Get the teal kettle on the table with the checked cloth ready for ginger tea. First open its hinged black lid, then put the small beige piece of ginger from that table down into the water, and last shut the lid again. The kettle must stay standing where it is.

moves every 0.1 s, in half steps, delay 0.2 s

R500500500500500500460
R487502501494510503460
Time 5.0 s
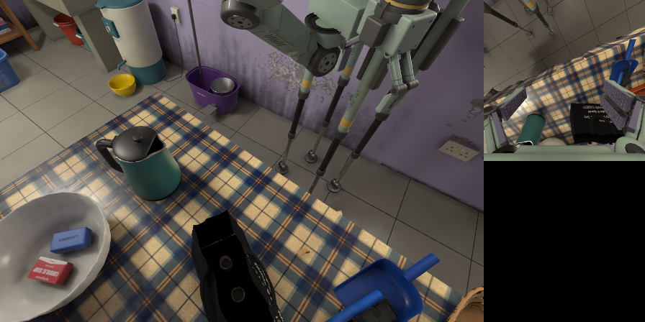C556 R557575344500600500543500410120e499557397

R466506503486526506460
R438512508479538507460
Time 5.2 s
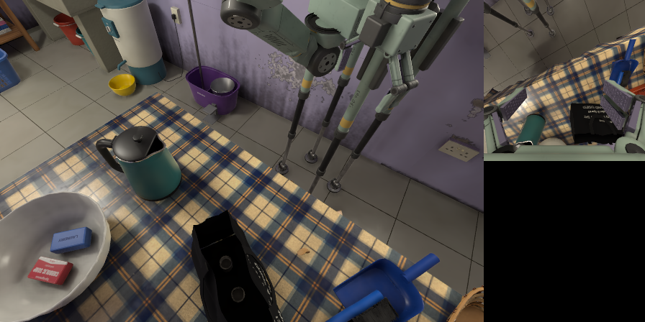C556 R557575344500600500542500409118e499557397

R412516508473544507460
R400518509470548507460
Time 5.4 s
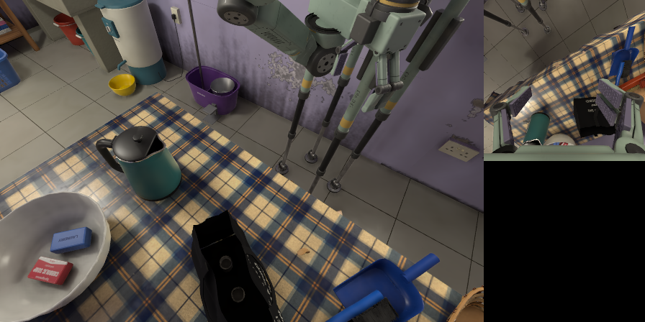C556 R550576345496600491527493404099e495557405

R392520511467550504460
R392520511467546501460
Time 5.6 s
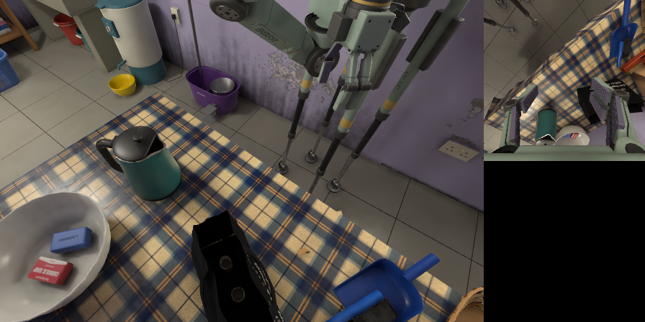C556 R539578346491598481510482402081e489559416

R390520511467546498468
R390520511466546497500
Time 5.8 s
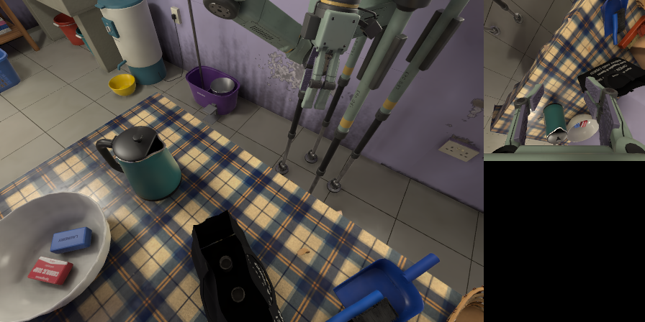C556 R530580347487596473497473404067e487561421

R391520512465544496500
R394518512465542493500
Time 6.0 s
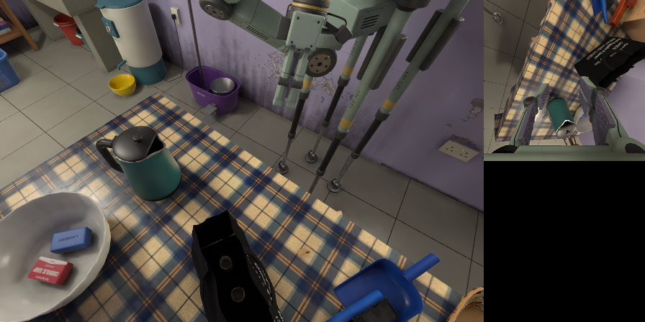C556 R518582348483592464480461410049e483566432

R388520512462542490500
R392520511462540487500e487584572
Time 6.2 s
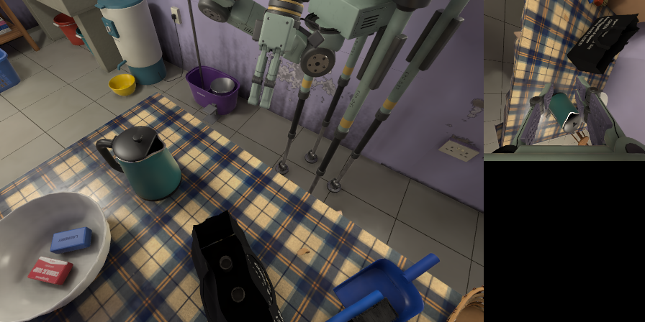C556 R506584349478587455465450421040e480573442

R392520511461538486500
R392520511459538484500
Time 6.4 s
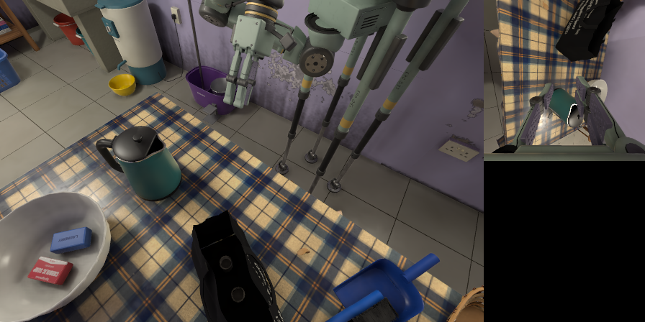C556 R494586351474581447451442435040e479581452

R391518512458536483500
R391518512456534481500
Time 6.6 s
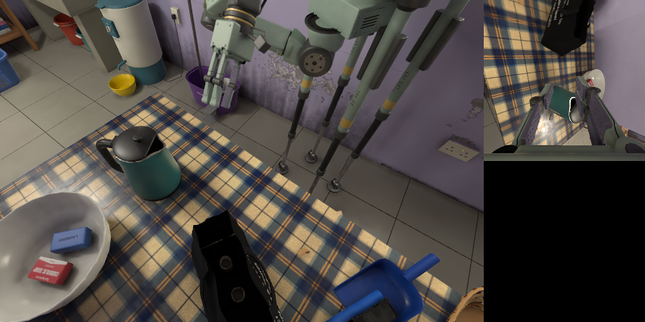C556 R480589352469572437437435457040e478596462

R391520512458530480500
R391522509456528478500
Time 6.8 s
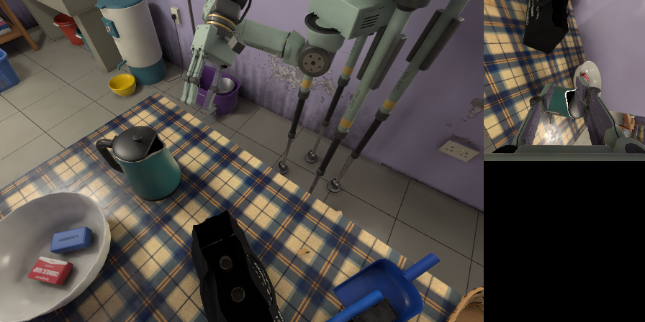C556 R471590353467565432430435472040e478601465

R395526505455526477500e515610510
R411532495456524476500e516610493
